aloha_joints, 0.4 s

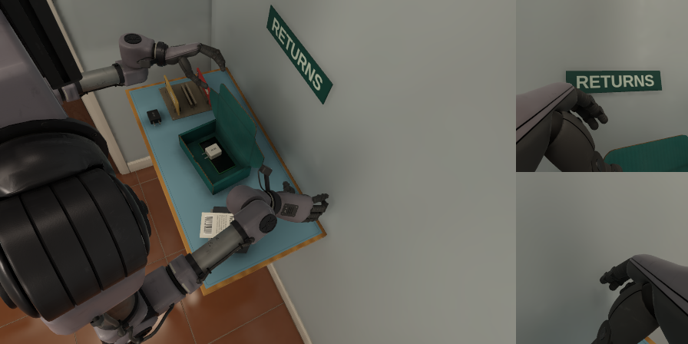R joints -13 1 110 148 39 -87, 504 -217 175, 73 24 -64, 43 -89 15, 96, tips 15 -12 123, 26 105 124, 5 106 125, -16 106 122, -40 102 103. L joints -11 21 95 -66 36 117, 470 194 286, 40 -73 -55, -77 5 -63, 56, tips 15 -11 124, 24 -82 126, 5 -83 126, -14 -83 122, -36 -83 110. Torso joints 668. Base. Camera 86 -358 912, 41 31 -86, 78 -61 14
[-0.195, 0.373, 1.660, -1.153, 0.633, 2.042, 0.59, 0.015, -0.011, 0.124, 0.024, -0.082, 0.126, 0.005, -0.083, 0.126, -0.014, -0.083, 0.122, -0.036, -0.083, 0.110, -0.218, 0.021, 1.918, 2.576, 0.683, -1.515, 1.00, 0.015, -0.012, 0.123, 0.026, 0.105, 0.124, 0.005, 0.106, 0.125, -0.016, 0.106, 0.122, -0.040, 0.102, 0.103, 0.668, 0.000, 0.000, 0.000]

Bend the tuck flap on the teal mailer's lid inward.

[-0.190, 0.363, 1.656, -1.183, 0.627, 2.076, 0.57, 0.015, -0.013, 0.124, 0.024, -0.080, 0.126, 0.005, -0.081, 0.126, -0.014, -0.081, 0.122, -0.035, -0.082, 0.110, -0.218, 0.022, 1.918, 2.577, 0.684, -1.515, 1.00, 0.015, -0.012, 0.123, 0.026, 0.105, 0.124, 0.005, 0.106, 0.125, -0.016, 0.106, 0.122, -0.040, 0.102, 0.103, 0.668, 0.000, 0.000, 0.000]
